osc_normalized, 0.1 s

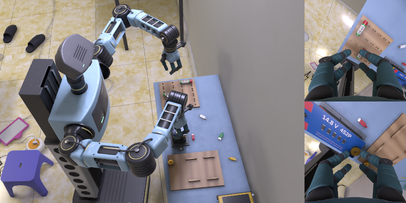R 429 -18 111, -6 -7 -100, 75 -66 0, 22, tips 18 -19 131, 19 19 131, -19 19 131, -19 -19 131. L 386 324 151, 0 -1 -100, 70 -71 1, 17, tips 19 17 131, 19 -17 131, -19 -17 130, -19 17 131. Base. Camera 531 -813 1411, -14 59 -80, 99 11 -9

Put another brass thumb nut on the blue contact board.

[-0.002, -0.024, 0.016, 0.013, 0.001, 0.042, 0.62, 0.000, 0.000, 0.000, 0.000, 0.000, 0.000, 0.000, 0.000, 0.000, 0.000, 0.000, 0.000, 0.000, 0.000, 0.000, 0.000, 0.000, 0.000, 0.69, 0.000, 0.000, 0.000, 0.000, 0.000, 0.000, 0.000, 0.000, 0.000, 0.000, 0.000, 0.000, 0.000, 0.000, 0.000]
